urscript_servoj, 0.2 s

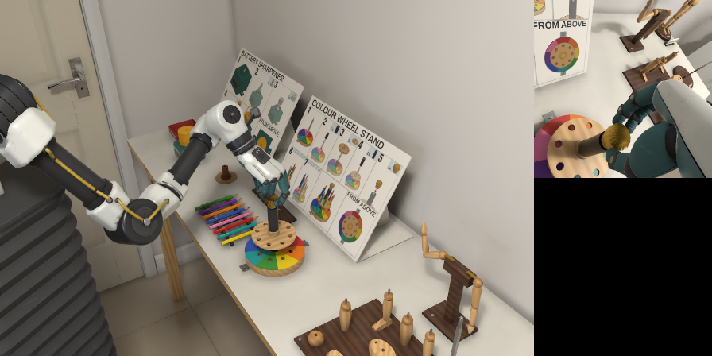R joints 16 26 95 -13 -108 78, 419 -482 988, -1 0 -100, 1 -100 0, 25, tips 16 27 124, 24 68 125, 6 67 124, -10 43 56, -22 42 51. Torso joints 451. Base. Camera -479 -1055 1746, 70 45 -55, 52 -86 -5
servoj([0.2871, 0.4473, 1.6582, -0.2236, -1.8834, 1.3668])
rq_move(188)
set_thumb([0.016, 0.027, 0.124])
set_index([0.024, 0.068, 0.125])
set_middle([0.006, 0.067, 0.124])
set_ring([-0.010, 0.043, 0.056])
set_little([-0.022, 0.042, 0.051])
set_torso([0.451])
set_base([0.000, 0.000, 0.0000])

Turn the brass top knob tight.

servoj([0.2450, 0.4793, 1.7099, -0.1693, -1.8305, 1.2943])
rq_move(182)
set_thumb([0.015, 0.025, 0.124])
set_index([0.024, 0.070, 0.125])
set_middle([0.006, 0.069, 0.124])
set_ring([-0.010, 0.042, 0.056])
set_little([-0.021, 0.041, 0.051])
set_base([0.000, 0.000, -0.0002])
